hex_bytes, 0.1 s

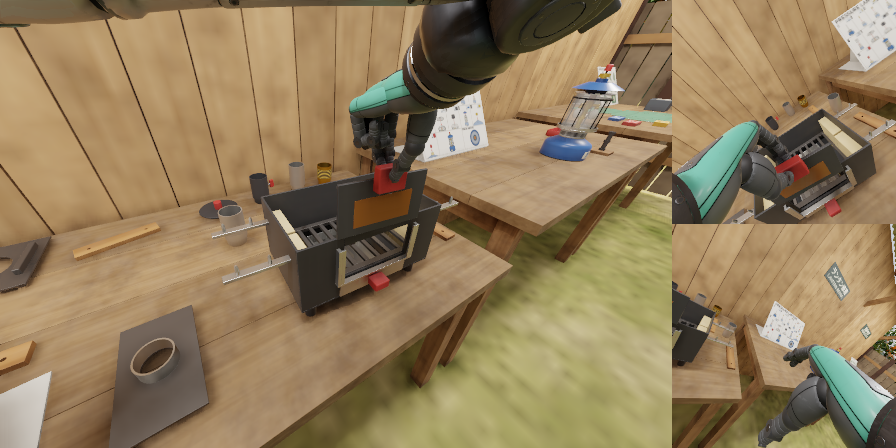R 428 93 210, -3 89 46, -4 -46 89, 96, tips 16 -13 123, 24 106 124, 6 106 126, -10 40 66, -21 39 59. L 78 118 320, 4 97 26, 42 22 -88, 10, tips 11 -31 124, 19 -56 125, 7 -56 125, -10 -43 56, -22 -42 51. Base. Head -3 9. Camera 407, 1 56 83, 100 -2 0

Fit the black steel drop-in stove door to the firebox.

80080080080080080000080080080080080080080080080080080080080080080080980C80680C7D57C4FFF80C80080180A7F380B7FD8127F7800800800800800800800800800800800
